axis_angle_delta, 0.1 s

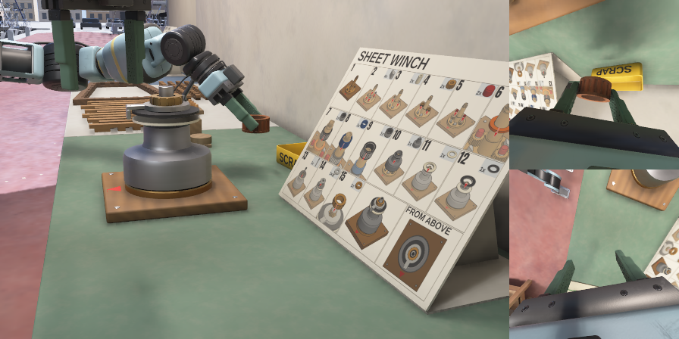R 459 -289 1045, 1 0 -100, 86 51 1, 76. L 755 71 913, 62 -35 -70, 49 87 0, 55. Base. Camera 444 -929 1110, 29 92 -27, 96 -29 1

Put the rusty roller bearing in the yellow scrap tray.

right position: 0.5 0.0 -0.2; rotation: -0.03 1.00 -0.02 0.3
left position: 0.4 0.0 -0.4; rotation: 0.01 1.00 -0.08 0.3; gripper: 4.5
base: 3.9 0.0 0.0
